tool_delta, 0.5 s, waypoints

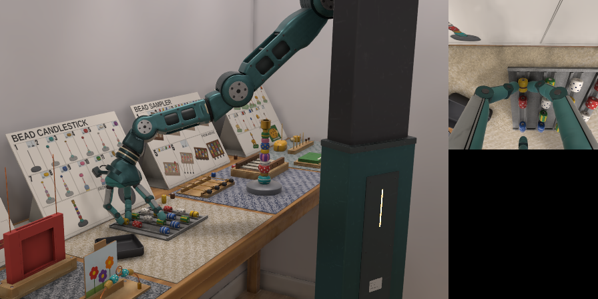R -255 533 1482, 6 100 -4, 85 -3 52, 83, tips 0 -17 152, 15 8 153, -100 58 134. Base. Camera 560, 0 23 97, 100 -1 0

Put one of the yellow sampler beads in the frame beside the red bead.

R518545449500500500485t500502499i496497498m500500500 B500500500
